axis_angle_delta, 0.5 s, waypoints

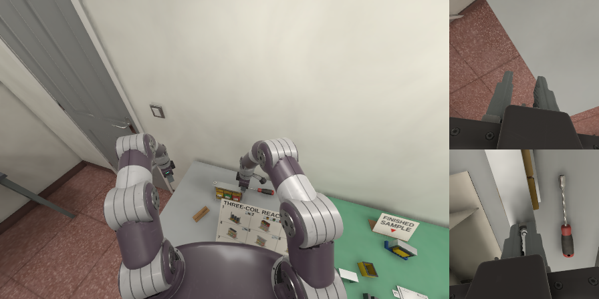R 464 -73 158, 0 0 -100, 98 -22 0, 9. L 494 352 171, 0 0 -100, -82 -57 0, 31. Base. Camera 24 6 905, 70 4 -71, 6 -100 0

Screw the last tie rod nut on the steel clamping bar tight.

right position: 0.0 0.0 0.0; rotation: 0.00 0.00 -1.00 62.2; gripper: 0.0
left position: 0.0 0.0 0.0
base: 0.0 0.0 0.0
